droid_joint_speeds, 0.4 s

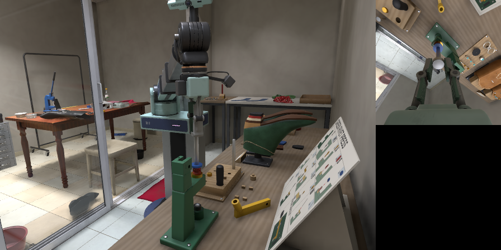R joints -38 103 246 246 0 -102 84, 783 571 271, 0 0 -100, 72 69 1, 24. Torso joints 597. Base. Camera 1337 843 420, -86 -46 -22, -46 89 -3

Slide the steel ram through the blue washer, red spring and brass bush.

[0.00, -0.03, -0.003, -0.003, 0.00, 0.03, 0.00, 1.00, 0.000, 0.000, 0.000, 0.000]
